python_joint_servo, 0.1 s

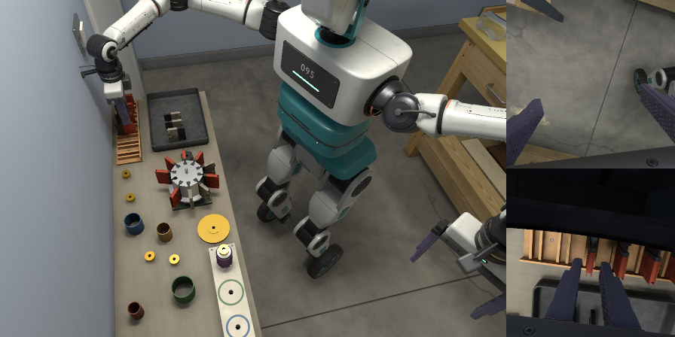R joints 102 55 -107 78 -82 84 -134, 524 -394 953, 0 0 -100, -42 -91 0, 24. L joints 35 119 -25 100 116 -98 -3, 275 549 1127, 0 0 -100, 0 -100 0, 128. Torso joints 380. Base. Camera 739 494 1812, -39 -45 -80, -79 62 4
right.servo_j([1.779, 0.968, -1.868, 1.370, -1.429, 1.473, -2.332])
right.gripper.move(0.024)
left.servo_j([0.617, 2.084, -0.440, 1.749, 2.024, -1.717, -0.053])
left.gripper.move(0.128)
torso.move(0.380)
base.move(0.000, 0.000, 0.000)

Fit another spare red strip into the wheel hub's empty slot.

right.servo_j([1.761, 0.968, -1.870, 1.369, -1.436, 1.454, -2.332])
left.servo_j([0.615, 2.084, -0.438, 1.748, 2.024, -1.718, -0.052])
